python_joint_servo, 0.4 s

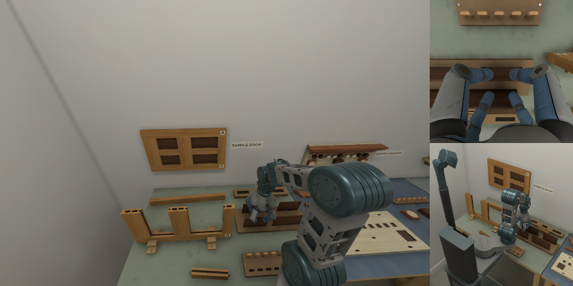R joints 43 -51 -1 136 0 46 -37, 436 -76 126, -1 0 -100, 71 71 -1, 48, tips 0 -33 157, 33 0 157, 0 34 157, -33 0 158. Torso joints 589. Base. Camera 30 158 785, 85 -5 -52, -5 -100 0
arm.servo_j([0.744, -0.885, -0.022, 2.377, -0.003, 0.794, -0.645])
arm.gripper.move(0.048)
arm.move_thumb(0.000, -0.033, 0.157)
arm.move_index(0.033, 0.000, 0.157)
arm.move_middle(0.000, 0.034, 0.157)
arm.move_ring(-0.033, 0.000, 0.158)
torso.move(0.589)
base.move(0.000, 0.000, 0.000)

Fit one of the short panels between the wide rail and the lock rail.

arm.servo_j([0.743, -0.886, -0.014, 2.386, -0.002, 0.773, -0.643])
